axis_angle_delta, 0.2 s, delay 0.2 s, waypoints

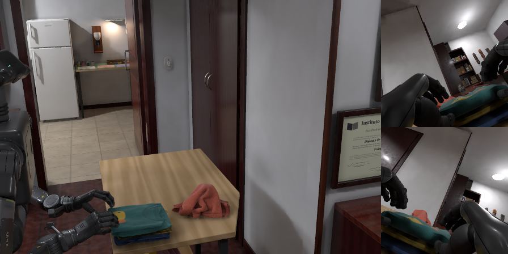R 313 -63 77, 80 34 -49, 53 -2 85, 30, tips 15 24 124, 21 69 125, 4 69 125, -12 70 121, -28 71 109. L 317 59 76, 77 -41 -49, -53 2 -85, 29, tips 15 -24 125, 21 -69 125, 4 -69 125, -12 -69 121, -28 -71 109. Base. Camera 227 -1369 834, 28 91 -30, 95 -30 -3

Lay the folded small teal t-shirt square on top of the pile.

right position: -1.5 0.0 0.7; rotation: 0.10 0.99 0.02 0.6; gripper: 3.0; thumb: 0.0 0.0 0.0; index: 0.0 0.1 0.0; middle: 0.0 0.0 0.0; ring: 0.0 0.0 0.1; little: 0.0 0.0 0.0
left position: -1.5 0.0 0.7; rotation: 0.51 0.85 -0.09 0.6; gripper: 3.1; thumb: 0.0 0.0 0.0; index: 0.0 0.0 0.0; middle: 0.0 -0.1 0.0; ring: 0.0 0.0 0.0; little: 0.0 0.0 0.0
base: 0.0 -0.1 0.0
